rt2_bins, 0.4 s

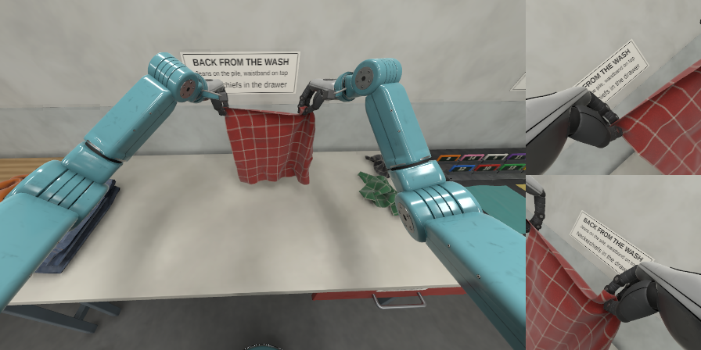R 685 -134 1211, 30 29 -91, 89 26 38, 0, tips 17 47 122, 29 53 124, 4 54 124. L 685 122 1211, 37 -14 -92, -92 8 -38, 0, tips 15 -46 122, 21 -55 126, 3 -47 124. Base. Head 0 42. Camera 127 0 1448, 74 0 -67, 0 -100 0

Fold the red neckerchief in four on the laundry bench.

0 156 128 132 124 128 124 255 128 128 128 128 129 129 128 127 128 156 129 131 132 131 129 255 128 128 128 128 128 128 128 128 128 128 128 128 128 128
